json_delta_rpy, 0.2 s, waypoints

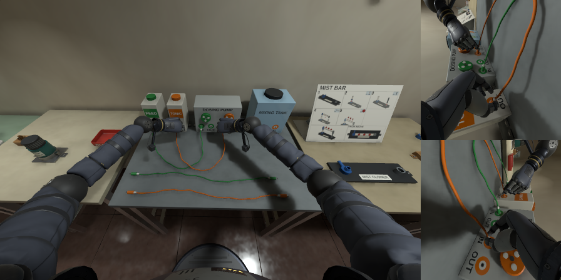R 704 -72 57, 71 -2 -70, 2 100 0, 0, tips 14 38 125, 16 56 126, 7 44 66, -10 42 59, -22 41 53. L 708 179 57, 70 4 -71, -6 100 0, 11, tips 15 -28 124, 15 -65 125, 7 -43 74, -10 -40 66, -21 -39 59. Base. Head 0 47. Camera 130 0 588, 68 0 -73, 0 -100 0

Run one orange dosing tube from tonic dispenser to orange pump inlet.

{"right": {"position": {"x": -1.0, "y": 0.3, "z": -0.5}, "rotation": {"roll": 0.0, "pitch": 0.1, "yaw": 0.1}, "thumb": {"thumb_x": 1.0, "thumb_y": -4.0, "thumb_z": -1.0}, "index": {"index_x": 0.0, "index_y": 4.0, "index_z": -1.0}, "middle": {"middle_x": 0.0, "middle_y": 0.0, "middle_z": 2.0}, "ring": {"ring_x": 0.0, "ring_y": 0.0, "ring_z": 3.0}, "little": {"little_x": 0.0, "little_y": 0.0, "little_z": 2.0}}, "left": {"position": {"x": -5.8, "y": 2.0, "z": 10.8}, "thumb": {"thumb_x": 0.0, "thumb_y": 0.7, "thumb_z": 0.1}, "index": {"index_x": -0.3, "index_y": -0.2, "index_z": 0.0}, "middle": {"middle_x": -0.1, "middle_y": 0.0, "middle_z": 0.0}, "ring": {"ring_x": 0.0, "ring_y": 0.1, "ring_z": -0.7}, "little": {"little_x": 0.2, "little_y": 0.0, "little_z": 0.1}}, "base": {"forward": -0.1, "left": 0.0, "turn_left": 0.0}}
